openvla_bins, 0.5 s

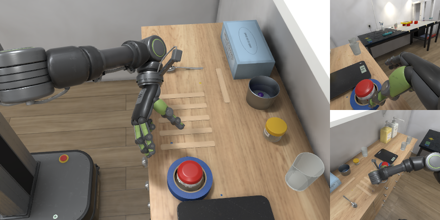R -2 64 686, 57 81 17, -68 57 -45, 83, tips 16 -2 114, 26 99 110, 7 102 114, -12 46 62, -26 43 57. Camera 698, 0 -61 -79

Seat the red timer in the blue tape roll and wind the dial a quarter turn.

125 125 128 128 128 128 255 128 128 128 128 128 128 128 128 128 128 128 129 128 129 129
